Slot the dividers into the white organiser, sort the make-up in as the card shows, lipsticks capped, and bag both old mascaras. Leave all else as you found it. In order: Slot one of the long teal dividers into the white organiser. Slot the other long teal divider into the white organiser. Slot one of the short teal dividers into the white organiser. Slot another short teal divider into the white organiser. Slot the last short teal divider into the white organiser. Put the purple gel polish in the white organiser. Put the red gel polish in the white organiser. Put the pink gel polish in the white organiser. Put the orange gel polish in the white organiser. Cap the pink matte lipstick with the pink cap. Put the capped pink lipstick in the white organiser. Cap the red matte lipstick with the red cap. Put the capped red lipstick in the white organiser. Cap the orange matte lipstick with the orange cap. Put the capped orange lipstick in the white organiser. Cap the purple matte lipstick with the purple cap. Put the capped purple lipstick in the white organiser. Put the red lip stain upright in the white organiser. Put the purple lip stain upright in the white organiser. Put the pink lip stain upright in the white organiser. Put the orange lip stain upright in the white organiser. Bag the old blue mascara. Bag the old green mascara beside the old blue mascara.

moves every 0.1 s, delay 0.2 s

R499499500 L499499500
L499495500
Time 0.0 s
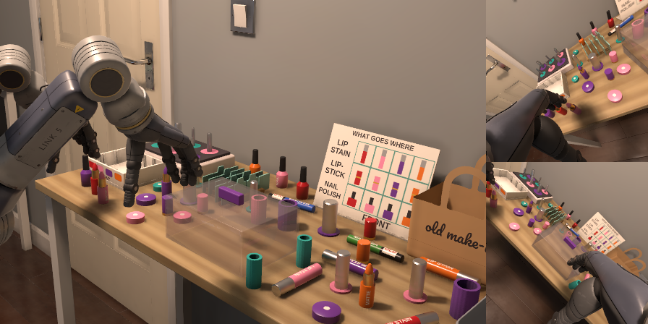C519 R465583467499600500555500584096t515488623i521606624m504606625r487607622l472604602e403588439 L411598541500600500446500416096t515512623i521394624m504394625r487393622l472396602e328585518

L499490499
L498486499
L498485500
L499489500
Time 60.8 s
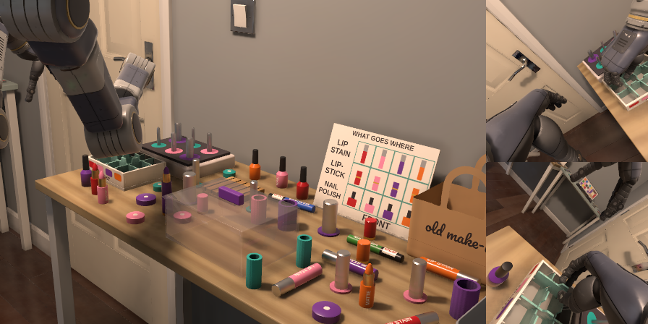C519 R417609609506599515427494568011t515534625i523560626m507560625r490539565l479539559e439574511 L374583624500600500431500428096t515512623i521394624m504394625r487393622l472396602e358587556

Rt500505500i500495500m500496501
Rt500506500i500494500
Ri500494500m500495500
Rt500506500i500494500m500494500
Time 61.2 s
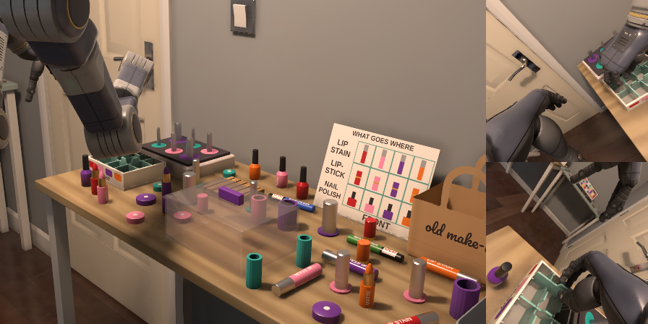C519 R417609609506599515427494568005t515537625i524557626m507557626r490540566l478539560e439574511 L374583624500600500431500428096t515512623i521394624m504394625r487393622l472396602e358587556

Rt500503499i500498499m500498499
Rt501509497i499495498m499496498r500500498l501500498
Rt502516493i498493496m499494496r500500497l501500497
R500497498t502517493i498491496m499493496
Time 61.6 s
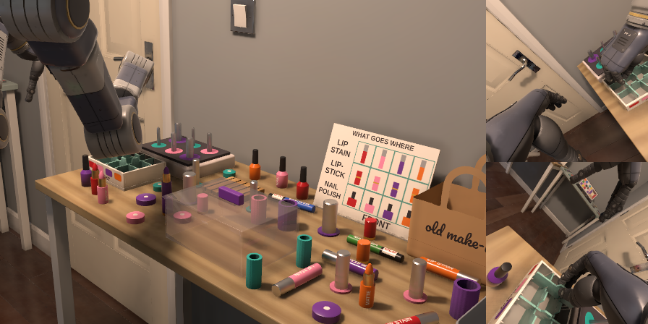C519 R417609609506599515427494568000t515539625i524554626m507554625r490540566l479539560e439574511 L374583624500600500431500428096t515512623i521394624m504394625r487393622l472396602e358587556

R500495498t502517493i498490496m499492496r500500497l501500497
R500493498r500500497
R500492499l501500497
R500495499r500500497
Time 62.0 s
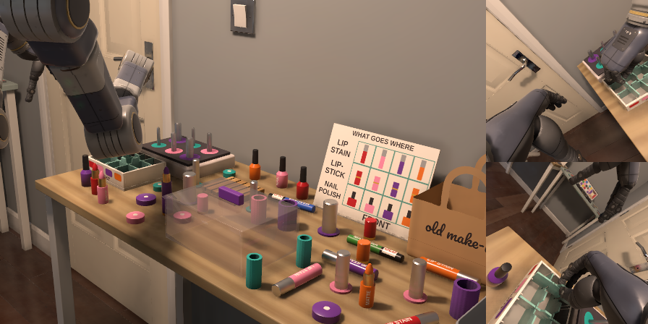C519 R417607609506599515427494568000t515541624i524554625m505553625r491540562l479539556e439574511 L374583624500600500431500428096t515512623i521394624m504394625r487393622l472396602e358587556

R500498499
Rr499500497l500500498
hold
hold
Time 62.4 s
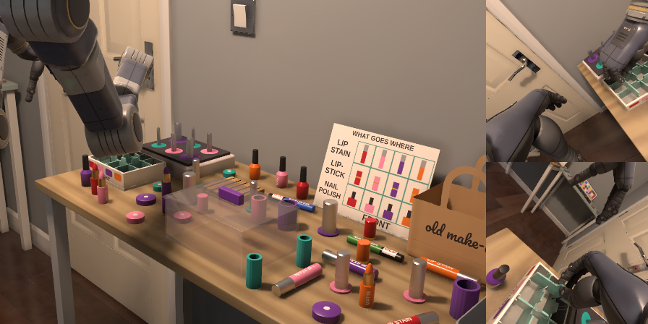C519 R417606609506599515427494568000t515541624i524554625m505553625r490540558l479539553e440573511 L374583624500600500431500428096t515512623i521394624m504394625r487393622l472396602e358587556

R499500498499501501500t501516494r500501499l500501499
R499501498498503502500
R501502500497502503500
R503503501496501504500
R503503501495500505500r500501499l500501499
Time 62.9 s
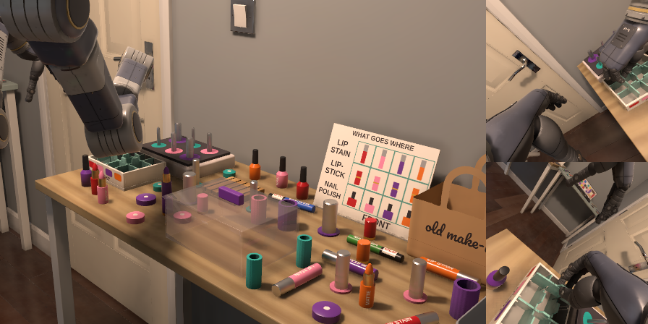C519 R417606609504599513429494570000t515540624i524553625m505553625r490540557l479540552e439573512 L374583624500600500431500428096t515512623i521394624m504394625r487393622l472396602e358587556

R503503501496500505500
R502504501498500503500
R501505500499500501500r499502499l500501500
hold
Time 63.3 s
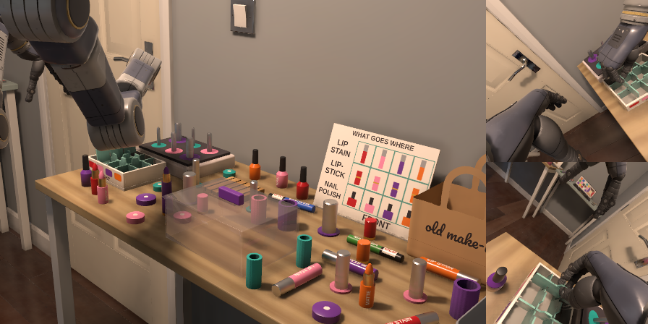C519 R418609610497600506430494571000t515540624i524553625m505553625r490541556l478541551e440571515 L374583624500600500431500428096t515512623i521394624m504394625r487393622l472396602e358587556

hold
hold
R500504499
R501509499500500501500
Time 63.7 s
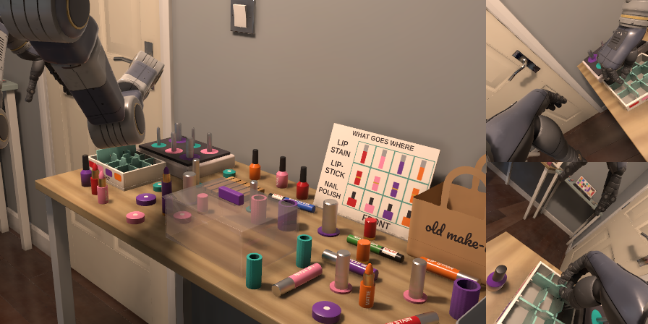C519 R418610610497600506430494571000t515540624i524553625m505553625r490543556l478542551e440570515 L374583624500600500431500428096t515512623i521394624m504394625r487393622l472396602e358587556

R501512498
R500512498
R500509499i497490496m501493497
R500506499t501513495i498492497m500495498
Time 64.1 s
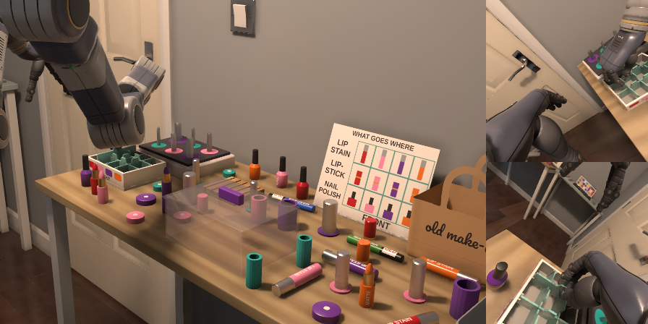C519 R418614610496600505430494571000t515540624i524553625m505553625r490543556l478542551e440571515 L374583624500600500431500428096t515512623i521394624m504394625r487393622l472396602e358587556

R500503499t500504499i499497499m500498499
R500502499t500499500i500501500m499501500
Rt500498500i500503500m499502500
Rt500497500i500504500m499504500
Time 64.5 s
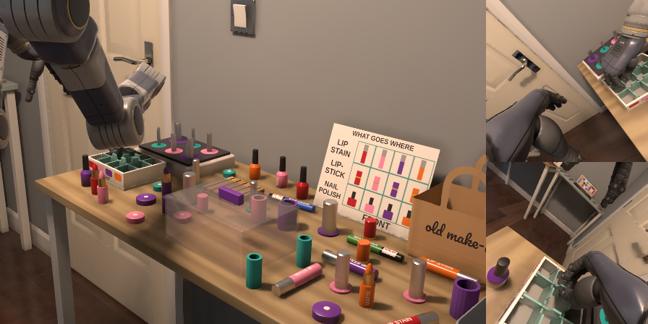C519 R418616610496600506430493571000t515539624i524553625m506553625r490543556l478542551e440571515 L374583624500600500431500428096t515512623i521394624m504394625r487393622l472396602e358587556

R500501498t500496500i500505500m500505500
Rt500496500i500505500r500498504l501498503
Rm501503500r500499504l500499503
R500497498r500498507l501498505
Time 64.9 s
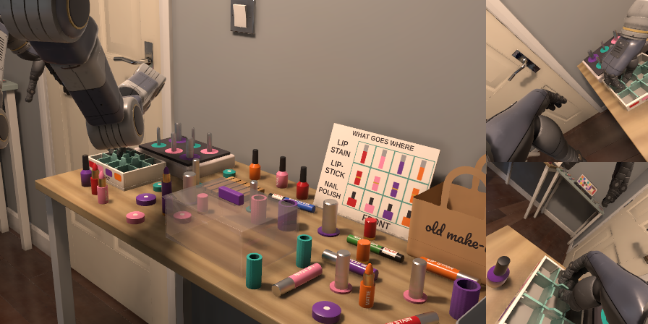C519 R418617610496600505430493571009t515535624i524559625m505558625r490542556l478541552e439571514 L374583624500600500431500428096t515512623i521394624m504394625r487393622l472396602e358587556

R499489496500501500500l500499503
R496479492500503500500t500496500i499504500m500504500r500500504
R487474479499508499500t500495500i499505500m500506500r500500502l500500502
R478474466497513499500t500495500r500500502
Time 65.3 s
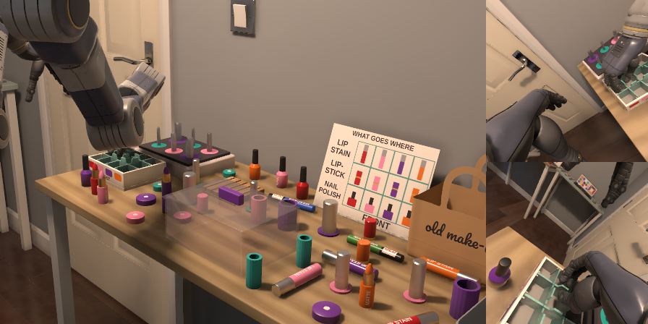C519 R418614609496600506431493572012t515534624i524561625m506560625r490540563l478540556e440572513 L374583624500600500431500428096t515512623i521394624m504394625r487393622l472396602e358587556

R473478459497515499500i500502500r500500502
R474483459497516499500r500500502l501500502
R479489467497513499500
R485493477497509499500
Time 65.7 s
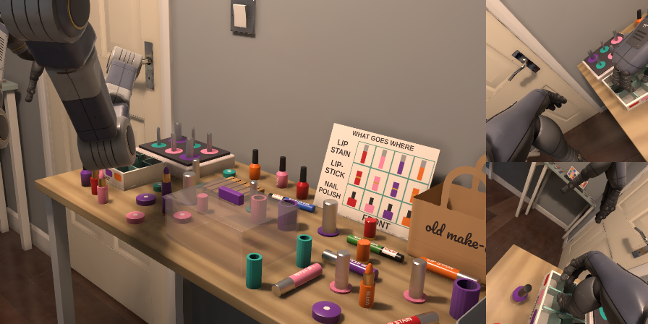C519 R408603593499600503448497586022t515528624i523565625m506566625r490541565l478540558e435581500 L374583624500600500431500428096t515512623i521394624m504394625r487393622l472396602e358587556

R492496488498505499500
hold
R500500498
hold
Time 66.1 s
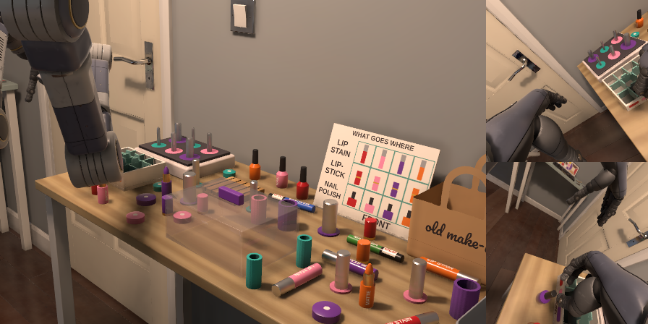C519 R404601587500600500457500590022t515528624i523565625m506566625r490541566l479539559e433583497 L374583624500600500431500428096t515512623i521394624m504394625r487393622l472396602e358587556

R500502498
R501511497
R501522496
R501524497
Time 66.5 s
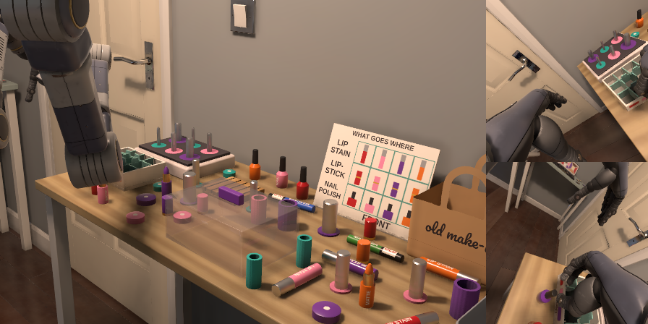C519 R404603587500600500456500590022t515528624i523565625m506566625r490541566l479539559e433583496 L374583624500600500430500428096t515512623i521394624m504394625r487393622l472396602e358587556

R501521499t500504500i500496500m500497500
R501512499t500505500m500496500
R500504499t500505500i500495500
Rt500505500i500495500m500496500
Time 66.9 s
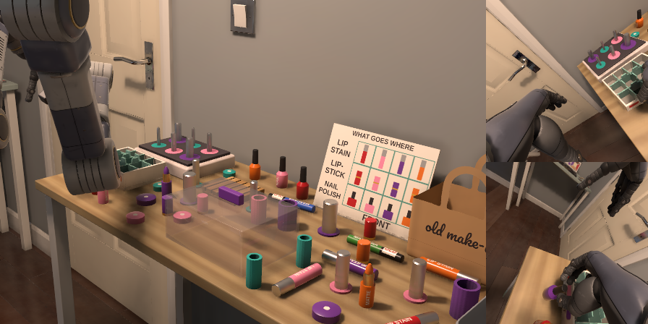C519 R404612586500600500456500590017t515531624i524563625m506564625r490541566l479539559e433584492 L374583624500600500431500428096t515512623i521394624m504394625r487393622l472396602e358587556

Rm500496500
Rm500496500
Rt501504499m500499500r500500499
R500493498t501507498i499497499m500499499r500500497l500500497
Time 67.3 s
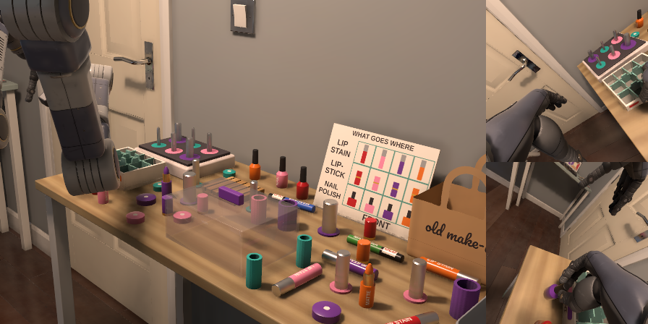C519 R404612586500600500456500590009t515535625i524558626m506559625r490541566l479539559e433585492 L374583624500600500431500428096t515512623i521394624m504394625r487393622l472396602e358587556

R500485498
R500479499t500507498i499495499m500497499r500500497
R500478499t500505499i500496499r500500497l501501498
R500486499t500504499l501501498
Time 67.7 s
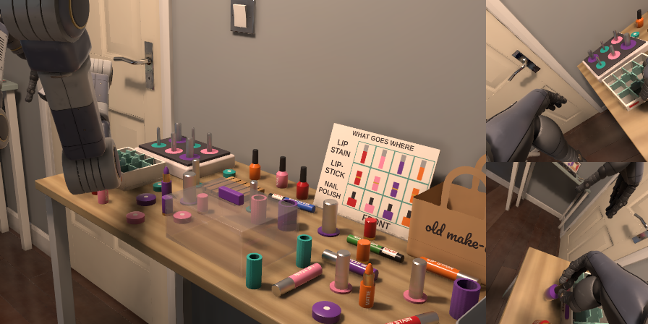C519 R404607586500600500456500590007t515537624i523558626m506559625r490540563l478540557e433584494 L374583624500600500431500428096t515512623i521394624m504394625r487393622l472396602e358587556

Ri500497499m500498499r500500497l500501498
Rr500501498
hold
R501497499
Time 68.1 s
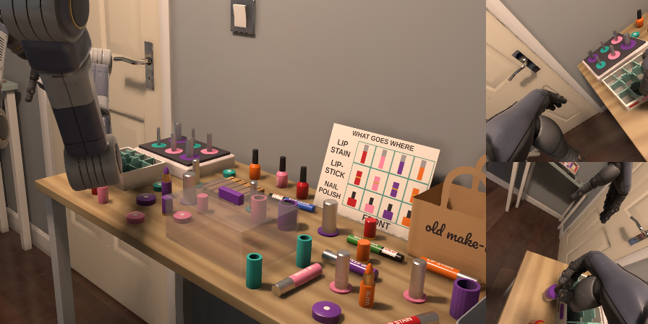C519 R404603586500600500456500590007t515536624i524557625m506559625r490541560l478541554e433583495 L374583624500600500431500428096t515512623i521394624m504394625r487393622l472396602e358587556

R505489500
R512481503501500501500
R526480508500500502500
R538483511500500503500
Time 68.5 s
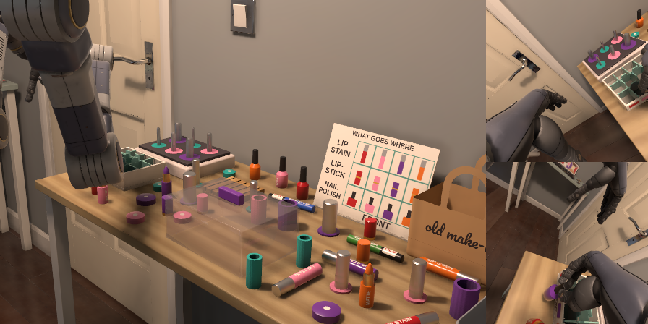C519 R408598587499600500456499590007t515536624i524557625m506559625r490541560l478541554e434582497 L374583624500600500431500428096t515512623i521394624m504394625r487393622l472396602e358587556

R536488510
R526492507501500501500
R513496503
R503498500
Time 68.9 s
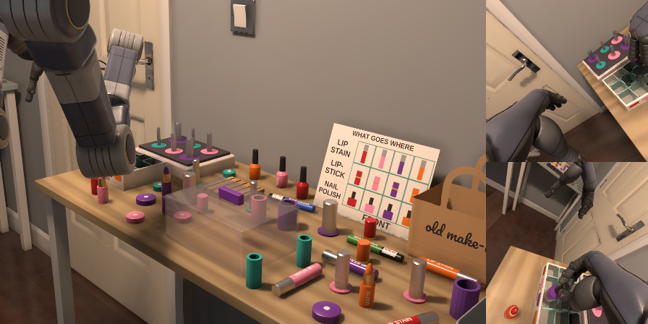C519 R421594592496600501456498590007t515536624i524557625m506559625r490541560l478541554e439580502 L374583624500600500430500428096t515512623i521394624m504394625r487393622l472396602e358587556

R500499499500500500500
hold
R500501499
R500511499
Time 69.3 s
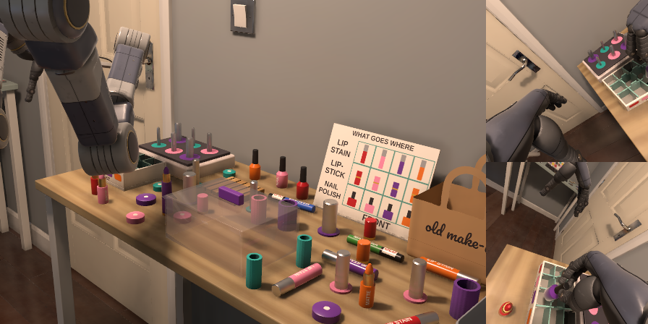C519 R422594592496600501456498590007t515536624i524557625m506559625r490541560l478541554e439579502 L374583624500600500431500428096t515512623i521394624m504394625r487393622l472396602e358587556

R500522498
R500530498
R500532498
R500527498
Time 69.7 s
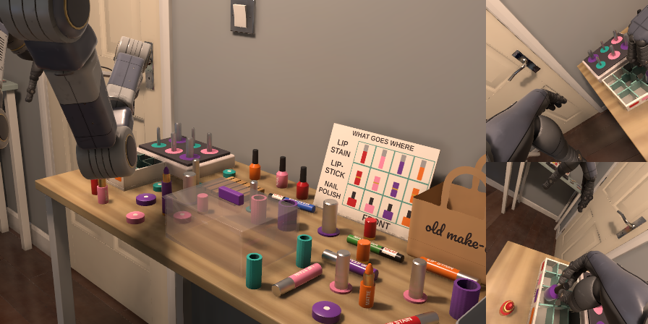C519 R422602592496600501456498590007t515536624i524557625m506559625r490541560l478541554e438581499 L374583624500600500431500428096t515512623i521394624m504394625r487393622l472396602e358587556

R500519499t501504499i499498499
R500510499t500501500i500499500m500499500
R500504498t500499500i500501500m500501500
Rt500498500i500503500m500503500
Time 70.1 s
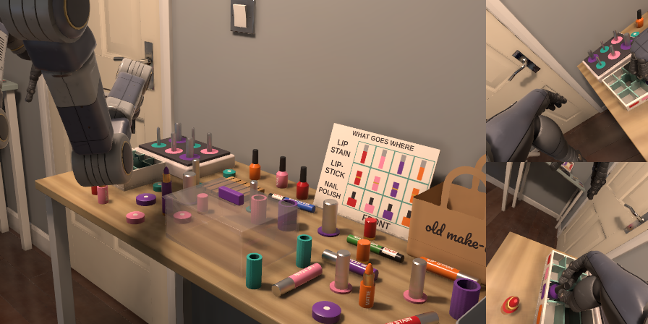C519 R422611592496600501456497590007t515536624i524557625m506559625r490541560l478541554e437582496 L374583624500600500431500428096t515512623i521394624m504394625r487393622l472396602e358587556

Rt500497500i500504500m500504500
Rt500496500i500505500m500505500
R500499499m500502500
Rt500497500i500503500r500500502l500499502
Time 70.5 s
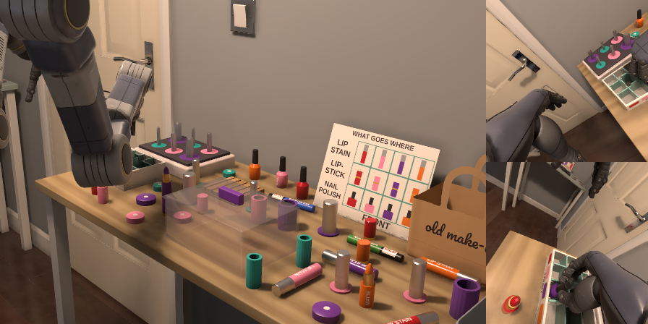C519 R422612592496600501456498590016t515532625i524562625m506564625r490541560l478541554e437583496 L374583624500600500431500428096t515512623i521394624m504394625r487393622l472396602e358587556

R500497499l501498503
R500487499l501499504
R501476498r500500502l501499503
R508464497500501500500m500500501r500500502
